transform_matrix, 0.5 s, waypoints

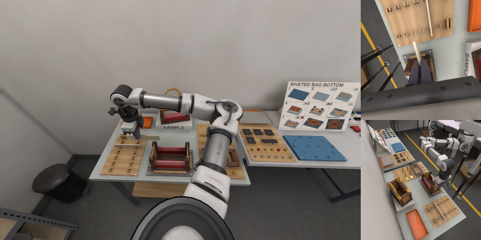R 621 221 191, 0 1 -100, 100 1 0, 4. Base. Camera 252 3 665, 72 3 -70, 4 -100 0
matrix: -0.006 1.000 0.001 0.621 1.000 0.006 0.008 0.221 0.008 0.001 -1.000 0.191; gripper: 0.004
base: 0.000 0.000 0.000

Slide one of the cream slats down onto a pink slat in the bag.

matrix: -0.006 1.000 0.001 0.635 1.000 0.006 -0.001 0.105 -0.001 0.001 -1.000 0.182; gripper: 0.000
